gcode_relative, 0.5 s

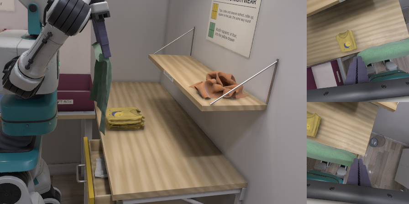R 309 -159 1273, 24 -10 -97, 14 -98 14, 2. L 309 109 1274, 24 10 -97, -14 -98 -13, 2. Base. Camera 185 -1171 1504, 27 89 -36, 96 -25 9

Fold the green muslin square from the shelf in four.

T1 G91 G1 X0.0 Y0.2 Z-50.1 A0.0 B0.0 C0.0 S4.7
T2 G91 G1 X0.1 Y-0.2 Z-50.5 A0.0 B0.0 C0.0 S3.0
